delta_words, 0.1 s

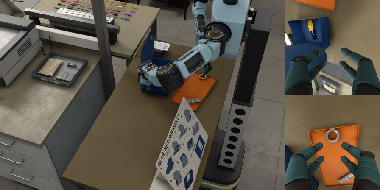R 307 1413 1533, 1 100 0, 77 0 -64, 42, tips 18 -29 131, 19 29 131, -19 29 131, -19 -29 131. L -21 1296 1321, 0 90 44, -31 42 -85, 35, tips 19 26 131, 19 -26 131, -19 -26 131, -19 26 131. Base. Camera 1491, -3 72 69, 100 4 0

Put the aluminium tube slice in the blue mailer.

R right 3 down 1 away 4 cw 18 open 1t500500500i500500500m500501500r500501500 L tipaway 0t500500500i500500500m500499500r500500500 B500500500
